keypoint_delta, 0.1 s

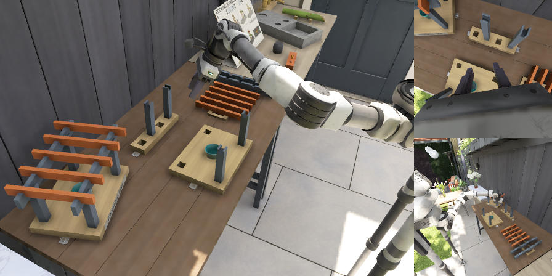R -23 597 938, -46 89 -4, -10 0 99, 44. Camera 828, 3 65 76, 100 -4 0

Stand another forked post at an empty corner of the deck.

R460502495487500516509501517
